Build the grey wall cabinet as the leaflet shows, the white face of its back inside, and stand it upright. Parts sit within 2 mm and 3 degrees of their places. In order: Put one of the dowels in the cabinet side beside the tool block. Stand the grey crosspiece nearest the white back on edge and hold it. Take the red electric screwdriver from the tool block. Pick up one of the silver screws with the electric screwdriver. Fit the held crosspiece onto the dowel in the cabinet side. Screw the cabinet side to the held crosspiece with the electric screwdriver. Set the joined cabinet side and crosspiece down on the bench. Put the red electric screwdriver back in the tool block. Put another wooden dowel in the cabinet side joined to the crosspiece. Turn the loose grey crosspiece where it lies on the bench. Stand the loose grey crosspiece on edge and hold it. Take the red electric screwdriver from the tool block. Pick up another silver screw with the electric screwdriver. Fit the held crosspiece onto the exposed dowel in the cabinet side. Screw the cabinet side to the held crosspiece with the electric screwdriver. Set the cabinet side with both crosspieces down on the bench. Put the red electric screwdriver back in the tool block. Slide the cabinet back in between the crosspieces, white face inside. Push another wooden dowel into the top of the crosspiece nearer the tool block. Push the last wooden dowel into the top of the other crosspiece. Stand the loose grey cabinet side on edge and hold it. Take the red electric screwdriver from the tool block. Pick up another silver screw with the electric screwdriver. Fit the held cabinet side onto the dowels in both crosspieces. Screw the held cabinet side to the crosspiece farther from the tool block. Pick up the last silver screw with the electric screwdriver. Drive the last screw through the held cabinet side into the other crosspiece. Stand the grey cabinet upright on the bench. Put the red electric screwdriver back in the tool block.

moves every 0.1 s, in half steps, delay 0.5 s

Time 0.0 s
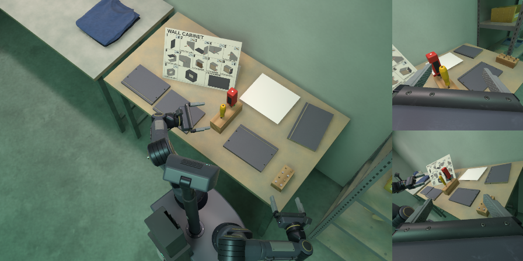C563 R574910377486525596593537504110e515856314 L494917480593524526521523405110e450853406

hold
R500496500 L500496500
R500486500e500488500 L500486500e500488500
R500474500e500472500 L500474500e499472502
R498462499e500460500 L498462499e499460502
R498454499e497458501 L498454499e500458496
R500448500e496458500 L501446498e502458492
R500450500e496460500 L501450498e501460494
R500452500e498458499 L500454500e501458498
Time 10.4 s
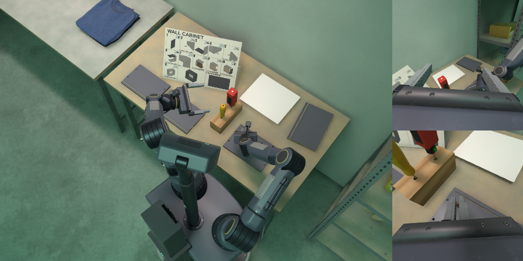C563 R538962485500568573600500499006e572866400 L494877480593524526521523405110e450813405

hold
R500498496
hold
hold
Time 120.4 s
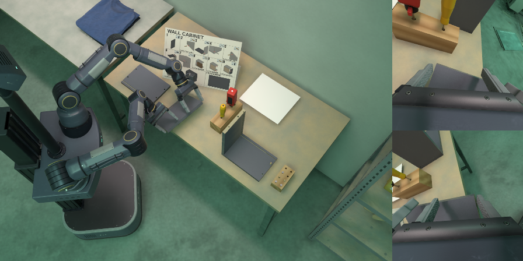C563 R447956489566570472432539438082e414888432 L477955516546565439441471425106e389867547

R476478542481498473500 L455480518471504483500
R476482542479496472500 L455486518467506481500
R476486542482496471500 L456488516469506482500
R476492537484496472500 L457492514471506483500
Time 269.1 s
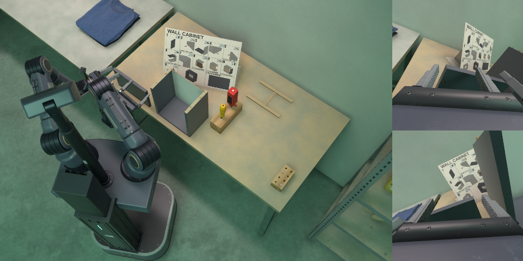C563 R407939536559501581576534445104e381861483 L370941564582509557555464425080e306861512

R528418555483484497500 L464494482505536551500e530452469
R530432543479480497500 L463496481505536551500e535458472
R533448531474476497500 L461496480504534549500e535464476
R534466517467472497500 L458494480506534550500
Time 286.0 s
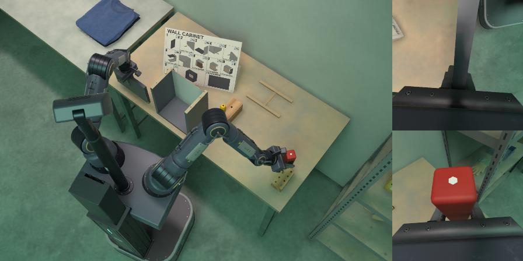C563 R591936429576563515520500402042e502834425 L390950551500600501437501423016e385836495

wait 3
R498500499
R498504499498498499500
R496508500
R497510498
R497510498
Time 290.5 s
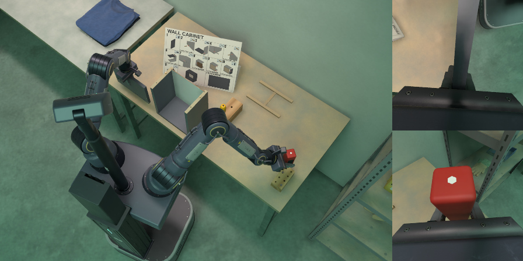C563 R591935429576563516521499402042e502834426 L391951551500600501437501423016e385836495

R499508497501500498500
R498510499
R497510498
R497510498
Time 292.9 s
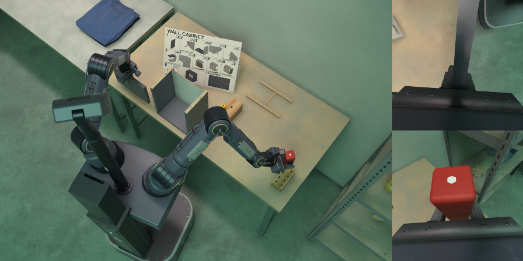C563 R591938429578561517522500402042e504837429 L390951551500600501437501423016e385836495

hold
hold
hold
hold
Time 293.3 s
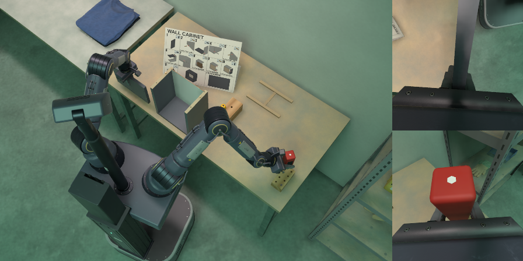C563 R591938429578561517522500402042e504837429 L390951551500600501437501423016e385836495

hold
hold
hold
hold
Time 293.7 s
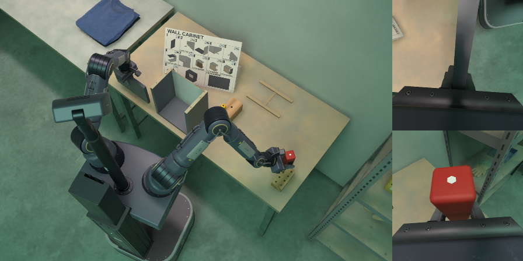C563 R591938429578561517522500402042e504837429 L390951551500600501437501423016e385836495

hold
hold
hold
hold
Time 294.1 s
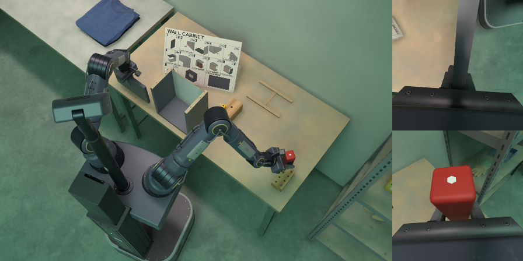C563 R591938429578561517522500402042e504837429 L390951551500600501437501423016e385836495

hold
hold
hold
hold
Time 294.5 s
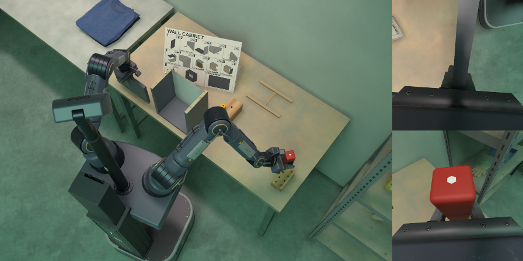C563 R591938429578561517522500402042e504837429 L390951551500600501437501423016e385836495

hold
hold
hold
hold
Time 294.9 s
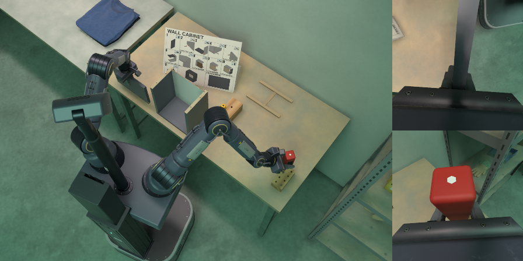C563 R591938429578561517522500402042e504837429 L390951551500600501437501423016e385836495

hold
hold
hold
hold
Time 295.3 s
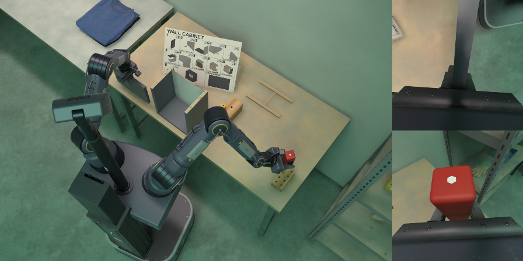C563 R591938429578561517522500402042e504837429 L390951551500600501437501423016e385836495

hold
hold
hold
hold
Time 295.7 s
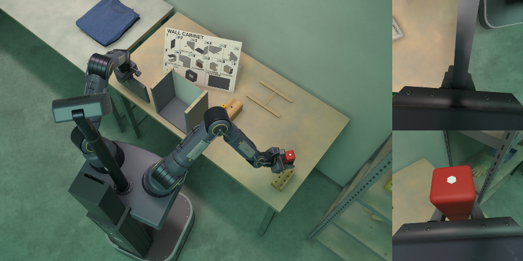C563 R591938429578561517522500402042e504837429 L390951551500600501437501423016e385836495

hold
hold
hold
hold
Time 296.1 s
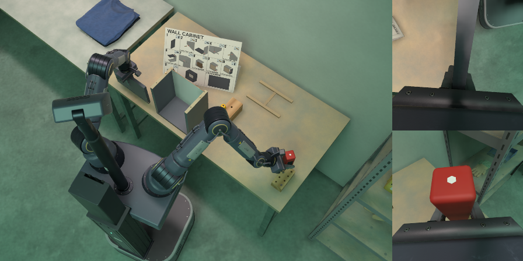C563 R591938429578561517522500402042e504837429 L390951551500600501437501423016e385836495

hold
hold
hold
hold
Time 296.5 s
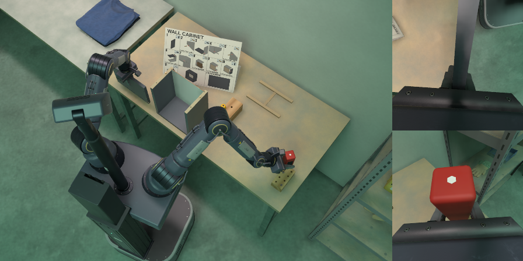C563 R591938429578561517522500402042e504837429 L390951551500600501437501423016e385836495

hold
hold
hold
R501500498
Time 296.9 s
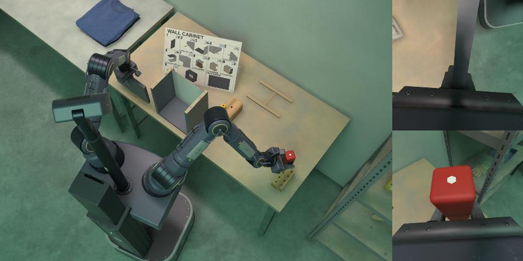C563 R591938429578561517522500402042e504837429 L390951551500600501437501423016e385836495

R501498498
R499490497
R499482497
R498470499
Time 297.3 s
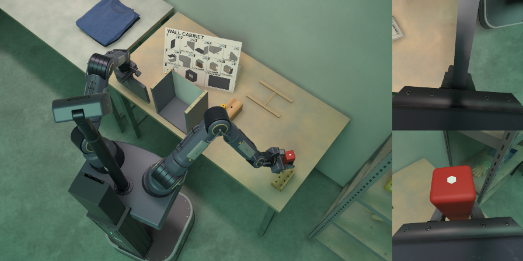C563 R591938429578561517522500402042e504837429 L390951551500600501437501423016e385836495

R498462499
R498456499
R498454499
R497456498
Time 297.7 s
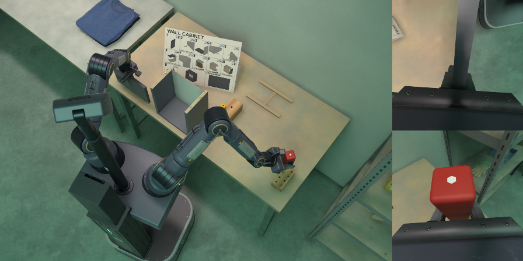C563 R591937429578561517522500402042e504837429 L391951551500600501437501423016e385836495

R497462498
R498470499
R498482499
R498490499
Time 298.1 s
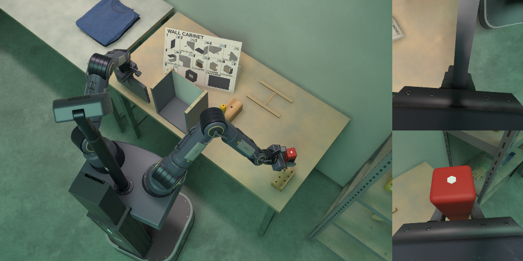C563 R592930429578560517522500402042e500832425 L390951551500600501437501423016e385836495

hold
hold
hold
hold
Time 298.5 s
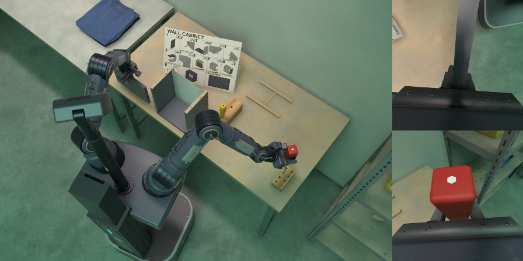C563 R592923429578560517522499402042e496828420 L390951551500600501437501423016e385836495

hold
R497498498
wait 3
B499504505
B495515518
B490529536
R488490500 B485542551
B483549560
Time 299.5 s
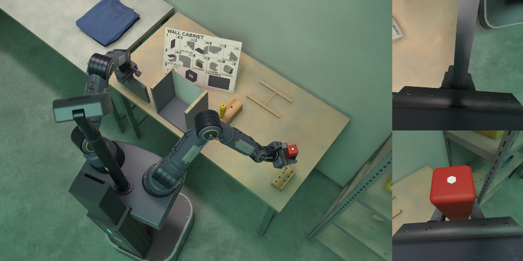C563 R591923429578560517522499402042e495827420 L390951551500600501437501423016e385836495

B483549560
B485542553
B489531539
B495515519
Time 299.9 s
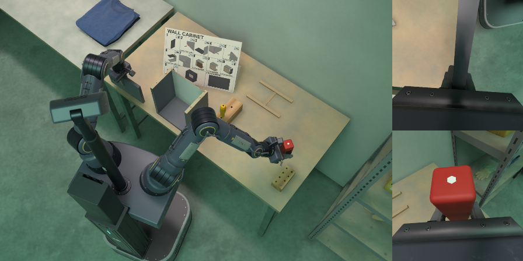C563 R585924440577561521527500404042e488827426 L377951550499600501441500419016e374836495

hold
hold
hold
hold
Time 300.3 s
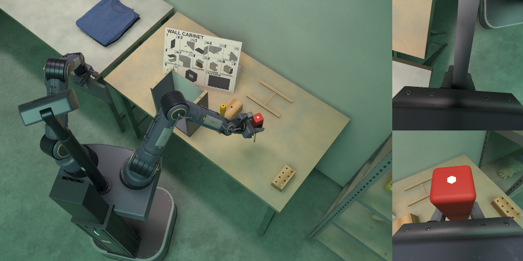C563 R553922472572560534543499410042e462827442 L330951546500600501456501410016e337836490

hold
hold
hold
L511492504503502499500
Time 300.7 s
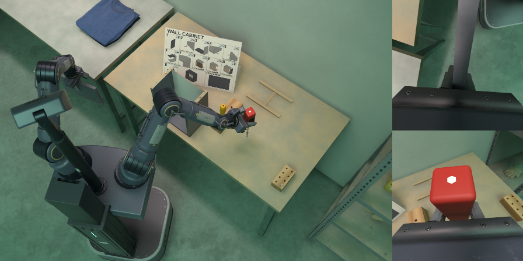C563 R548923478571560536546499411042e457827444 L323951544500600501459501409016e331837488

L527484513508504498500
L551474527515510495500
L575464541521514491500
L592456549524516491500
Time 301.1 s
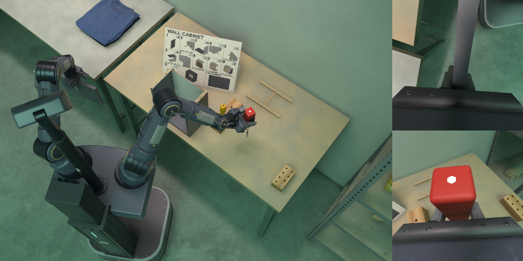C563 R547923478571560536546499411042e457827444 L322951543500600501459501409016e331836488

L601452549527516490500
L605448547528516488500
L605444542528516488500
L607440539528516488500
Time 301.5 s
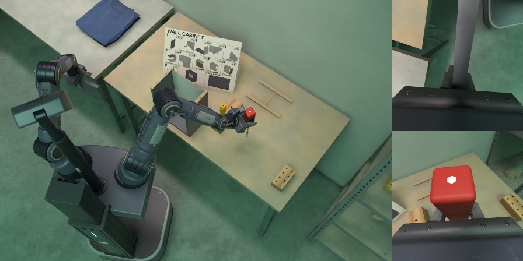C563 R548923478571560536546499411042e457827444 L328948547502600507455507411016e332835487

L606440532529514487500
L607438527527512486500
L604438521525512485500
L608434517525512485500
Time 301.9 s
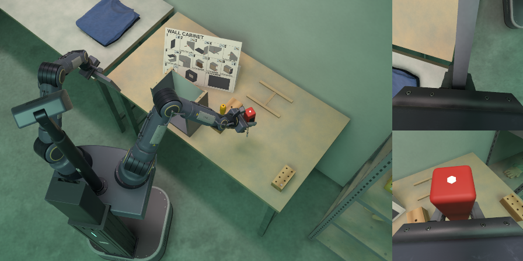C563 R548923478571560536546499411042e457827444 L350939558511596524446526420016e337833483

L607432511526512483500
L608430505524510482500
L604430500524510482500
L605428494525510480500
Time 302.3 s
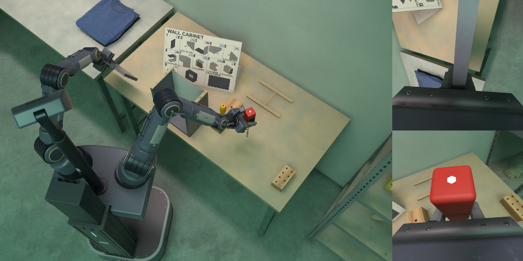C563 R548923478571560536546499411042e457827444 L373927565523588541442546433016e341831479

L602432487524508479500
L603430481525506477500
L604428477526506476500
L599430469524504475500
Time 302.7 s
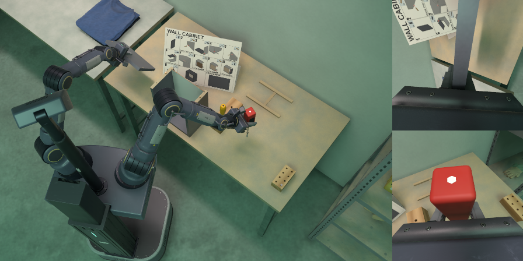C563 R548923478571560536546499411042e457827444 L397913568537576554444564448016e346830475

L598430462524504475500
L591440451524502475500
L581452440523500472500
L559484423518500473500
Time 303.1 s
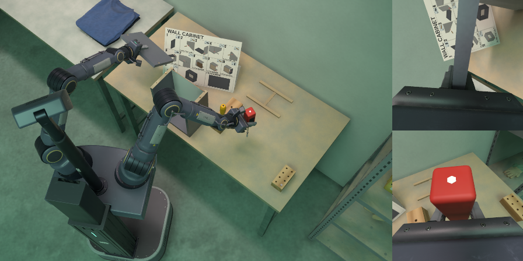C563 R548923478571560536546499411042e457827444 L421898567550558564452580465016e351829471

L539514409514498476500
L524536403512498479500
L520546398511498481500
L516548401510496483500e550522462
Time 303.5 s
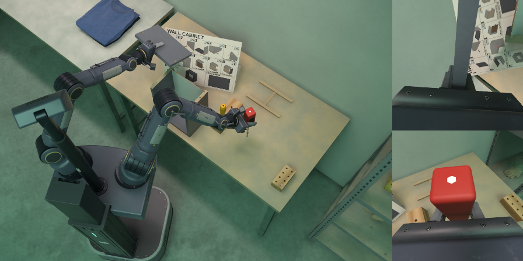C563 R548923478571560536546499411042e457827444 L443885559561536571467593482016e359830465

L514552400510496483500e559530458
L511550416509498484500e555536469
L506550441507498488500e548538481
L505548468e541538494
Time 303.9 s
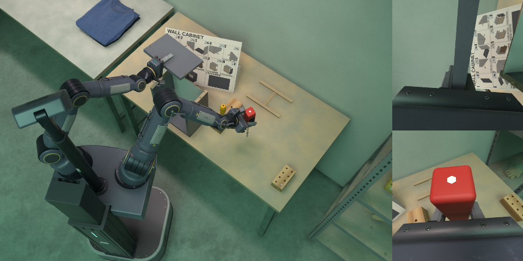C563 R548923478571560536546499411042e457827444 L453887540564516575485599492016e365831458

L500542488e531532502
L498530496
L497518498
hold
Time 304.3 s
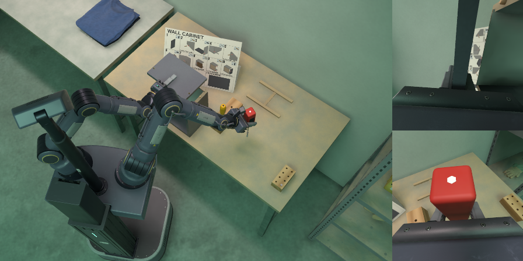C563 R548923477571560536546500411042e457827444 L457899520564503577497600498016e376836450

L498498499
hold
hold
hold
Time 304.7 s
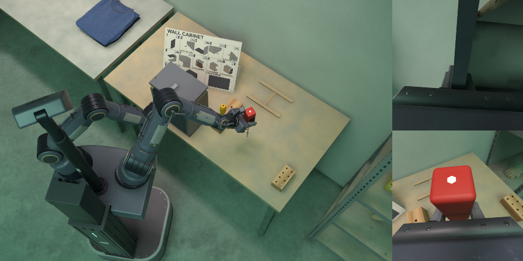C563 R548923478571560536546499411042e457827445 L458908516563501577499600500016e382842450

hold
L497496498
L495494497
L495494497502500497500
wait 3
L498502499502500501500
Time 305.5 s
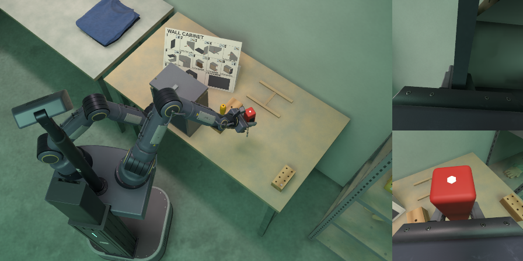C563 R548923478571560536546499411042e457827445 L458910516563501577499600499016e383843450

L498508499
L497512498500502500500
L497512498
L497512498500500500500
